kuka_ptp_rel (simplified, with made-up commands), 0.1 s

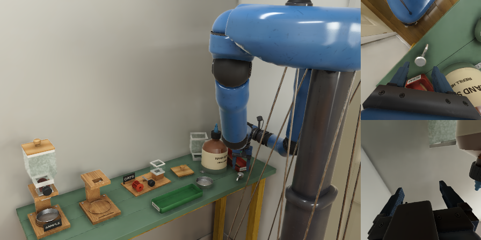R joints 36 -4 79 111 -53 65, 549 -351 219, 97 21 13, -22 98 0, 94. L joints -57 28 54 0 -76 0, 374 -234 66, 6 -9 -99, 83 55 0, 58. Torso joints 808. Base. Camera -544 894 841, 74 -58 -35, -61 -79 3

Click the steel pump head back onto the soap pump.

R: PTP_REL {A1 -0.11, A2 0.14, A3 -0.22, A4 0.36, A5 0.38, A6 -0.36}
L: PTP_REL {A1 0.02, A2 0.12, A3 -0.24, A4 0.00, A5 0.11, A6 -0.02}
